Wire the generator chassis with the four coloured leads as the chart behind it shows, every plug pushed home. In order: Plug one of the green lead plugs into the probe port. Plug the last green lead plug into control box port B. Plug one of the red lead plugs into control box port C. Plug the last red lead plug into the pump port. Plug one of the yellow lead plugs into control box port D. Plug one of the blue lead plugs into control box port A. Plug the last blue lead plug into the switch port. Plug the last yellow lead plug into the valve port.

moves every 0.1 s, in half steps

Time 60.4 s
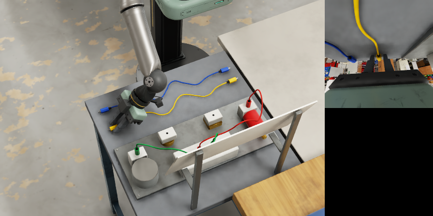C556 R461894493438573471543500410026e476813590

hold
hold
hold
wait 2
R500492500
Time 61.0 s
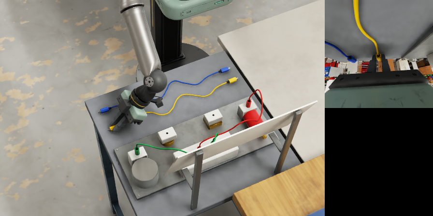C556 R461893493438573471543500410014e476813590

R502482499
R504472499499502496500
R507468497497506493500
R513466495492512486500
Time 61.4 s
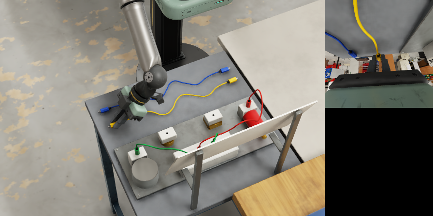C556 R462887493440575471540497408014e477810591

R520464490489518478500
R527464487486526471500
R536466483482532464500
R548466479480534461500
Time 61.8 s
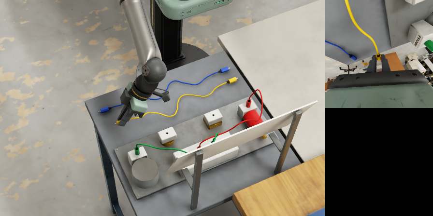C556 R469879490454584473517478404014e477809592

R552466475480534461500
R561468469480534461500
R567470467479536459500
R571472463479536459500
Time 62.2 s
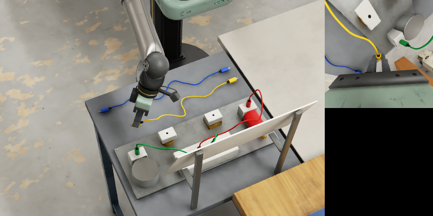C556 R483872483474591469481464409014e479810589

R574476460479534459500
R574480458479534459500
R574482458479536459500
R571484457479536459500
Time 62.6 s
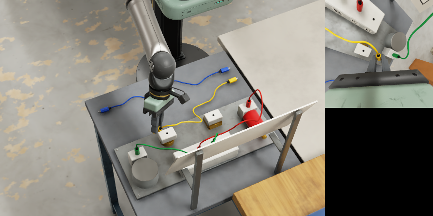C556 R500868474493591460446463425014e483813586

R568488456480534461500
R560492457480534461500e504520490
R557496458479534459500
R547500460477536459500
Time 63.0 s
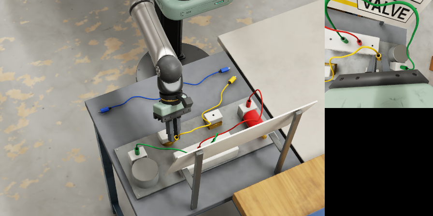C556 R513866464508584446418475449014e485817583

R539500463478536461500
R531504469480534461500
R523508471481530462500
R515508477485522474500
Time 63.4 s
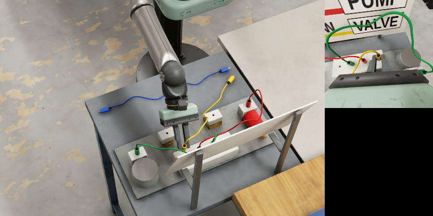C556 R519867457515571432404494473014e484818583

R509508484492514484500
R504506490496508491500
R502504493498504494500
hold
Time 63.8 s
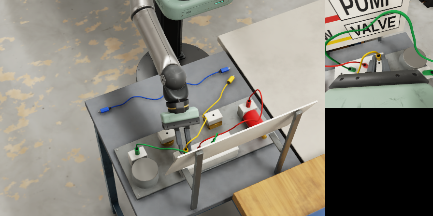C556 R520868455516568429402500479014e484819583

hold
R500500500
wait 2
R501502502
R501506504
R500510504
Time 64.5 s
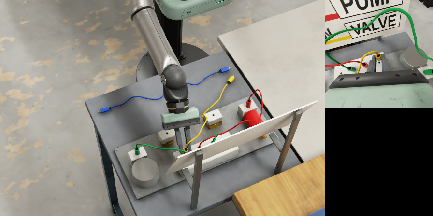C556 R520869455516568429402500479014e484819583

R500510504
R501510504
R501510504501500502500
R501510504
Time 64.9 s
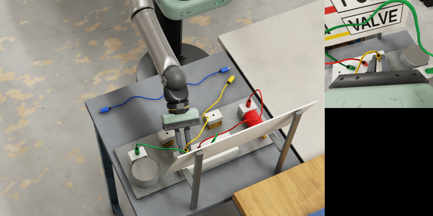C556 R521872456515568429402500479014e484819583

R501510502
R500510500
R500512500
R500512500
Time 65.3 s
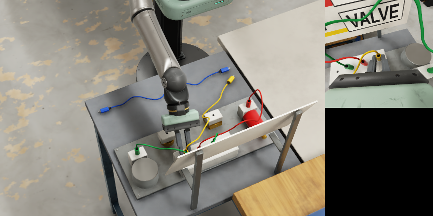C556 R521874456515569429402499479014e484819583

R500510500
R502510499
R500510500
R500514500
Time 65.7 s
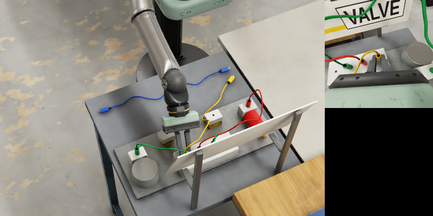C556 R521876456515568429402500479014e483820583

R500516500
R500518500
R500520500
R500524500
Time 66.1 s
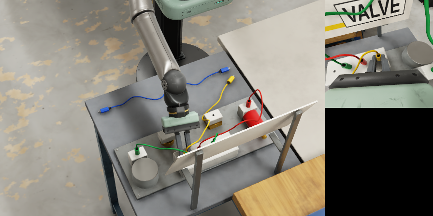C556 R521877456515568428402499479014e483820583

R500526500
R500526500
R499502498500500500500
R499502498503500501500
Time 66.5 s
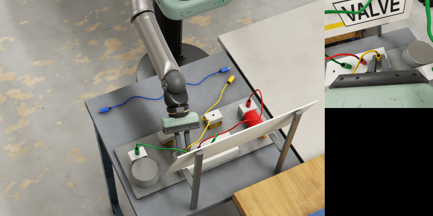C556 R521877456516567428402500479014e483820583

hold
hold
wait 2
R500502500502500499500
R500500500
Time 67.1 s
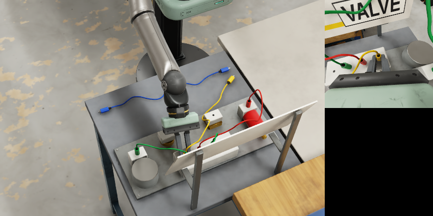C556 R521877456516568428402500479014e483820583

R500498500
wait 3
R500496500
hold
hold
R500496500500500500514
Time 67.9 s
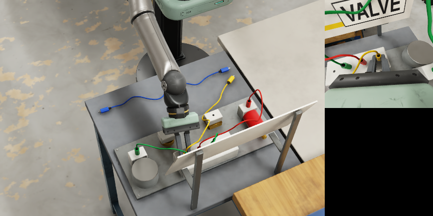C556 R521877456516569429402500479014e483821582

R500496500500500500512
hold
hold
R500494504
R497480514
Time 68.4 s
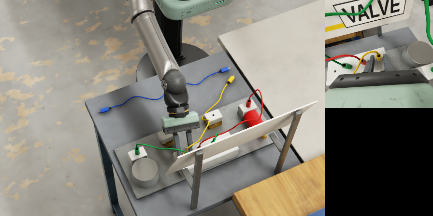C556 R521876457516569429402500479026e483820583

R497464525500502500500
R496452534504504499500
R501446540511508496500
R506446547520514490500
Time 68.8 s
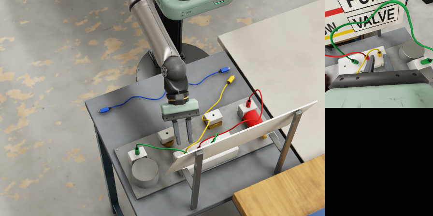C556 R520866464514571431402502482026e481811588

R511450556526520485500
R520456567534528482500
R526464578539530480500
R535470589541530479500
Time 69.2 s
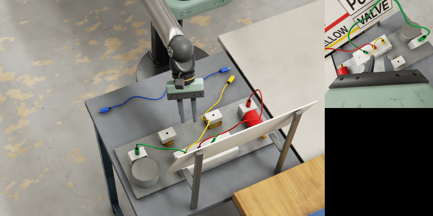C556 R524856478512584447402517504026e483801593

R542480600541532479500
R550490611541532479500
R553500619542532477500
R556508626542532477500
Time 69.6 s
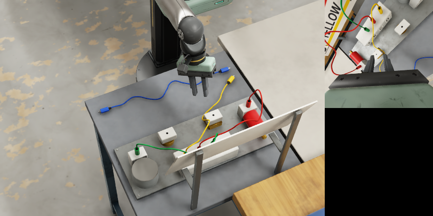C556 R535854502517594471410527534026e485792600

R559518627541532479500
R562526628541532479500e485482527
R561534622542532477500e467508515
R556542613542530477500e451534502
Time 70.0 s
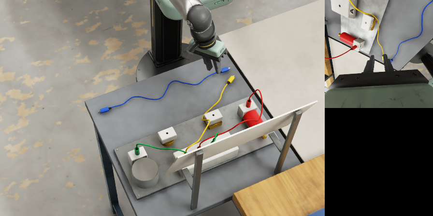C556 R548859530528596494426525563026e481788607

R549550603543530479500e443554492
R544552590543532479500e437574482
R537554571541532477500e440582479
R528556554539530478500e448588478
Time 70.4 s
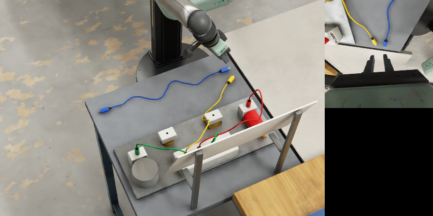C556 R557870550544588515447513584026e468801604

R518552536534526482500e458580482
R510546520525518486500e469568487
R504534509514510492500e477554490
R501522502507506495500e486540493
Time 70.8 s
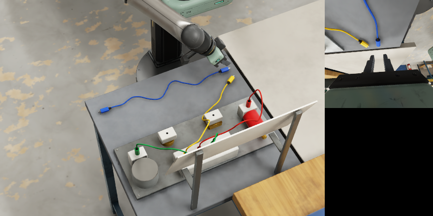C556 R560880555556580523461500592026e461817601

R501512502e492522497
R500506500500500500500e497510497
hold
hold
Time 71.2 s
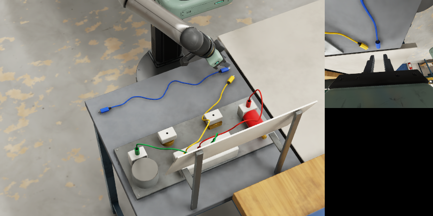C556 R560882555557579524462500593026e460820600

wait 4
R500502500
hold
hold
hold
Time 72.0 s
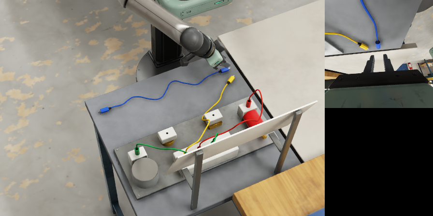C556 R560882555557579524462500593026e460820600

R498518501
R497536499
R499542498
R500538500
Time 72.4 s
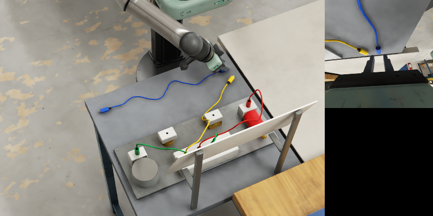C556 R560888555557579524462500592026e460823599

R498532501
R498524501
R500512500
hold
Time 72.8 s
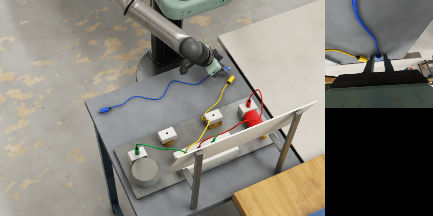C556 R560894555557579524462500592026e460825598

R500502500
R500500500499500498474
hold
hold
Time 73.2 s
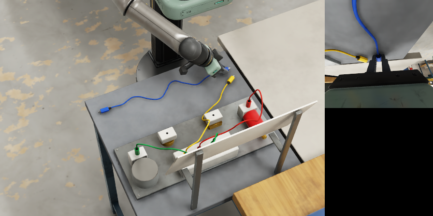C556 R560894555557578523462500592014e459825598

hold
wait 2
R500490500
R499478498
R499466492495498504500
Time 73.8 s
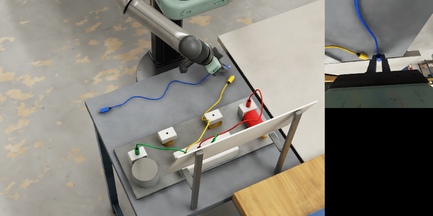C556 R559890555557579523462501592014e459824599

R499456486490492506500
R497452475480484510500e519464499
R495450459470478516500e526458496
R495450444461472522500
